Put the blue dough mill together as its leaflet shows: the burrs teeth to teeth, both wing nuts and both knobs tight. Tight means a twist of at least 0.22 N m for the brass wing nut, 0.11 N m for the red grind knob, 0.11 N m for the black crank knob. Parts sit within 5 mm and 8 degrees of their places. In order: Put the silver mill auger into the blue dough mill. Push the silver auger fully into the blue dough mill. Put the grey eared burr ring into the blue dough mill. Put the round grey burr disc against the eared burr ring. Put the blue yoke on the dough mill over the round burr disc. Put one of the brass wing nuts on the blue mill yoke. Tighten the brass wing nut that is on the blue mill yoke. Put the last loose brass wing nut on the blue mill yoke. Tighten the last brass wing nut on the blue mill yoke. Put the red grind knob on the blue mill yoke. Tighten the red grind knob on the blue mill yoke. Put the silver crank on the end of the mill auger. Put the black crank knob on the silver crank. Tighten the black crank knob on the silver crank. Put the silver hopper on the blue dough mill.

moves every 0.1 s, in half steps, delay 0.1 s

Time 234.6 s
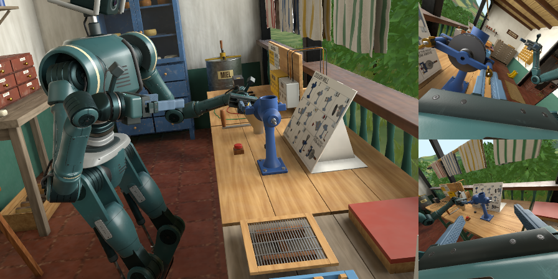C519 R472552481579515560561500421110e393600481 L527592588502503400402482498013e455604660

L504484501498500383500e501506477
L503484501496502384500e501506479
L498484501499504385500e501504479
L496486501499504387500
L494488500499504385500
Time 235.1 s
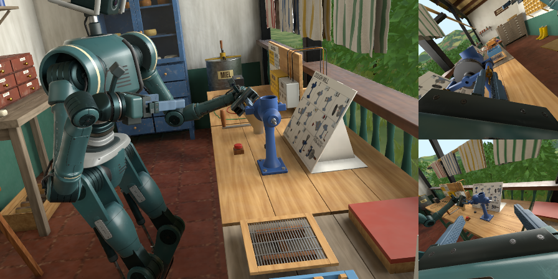C519 R473552481578515560561500421110e393600482 L529591588504502400441581499013e455606654

L492490501499504385500
L490492501502504394500
L490496501501504432500
L488498502500506473500
hold
